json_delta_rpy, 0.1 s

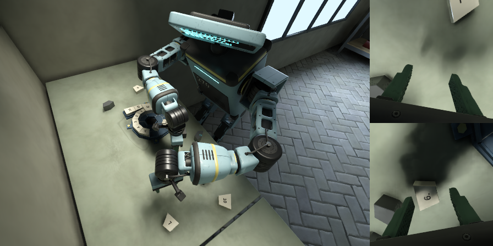R 459 130 61, 0 0 -100, -52 -85 0, 57. L 611 263 79, 0 -2 -100, 94 -33 1, 59. Base. Camera 746 449 768, -46 -43 -78, -75 65 8

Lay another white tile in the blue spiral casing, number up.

{"right": {"position": {"x": -1.3, "y": 5.3, "z": -3.3}, "rotation": {"roll": 0.0, "pitch": 0.1, "yaw": -0.2}}, "left": {"position": {"x": 13.9, "y": 23.5, "z": -2.8}, "rotation": {"roll": -0.1, "pitch": 0.1, "yaw": 7.1}, "grip": 0.53}}
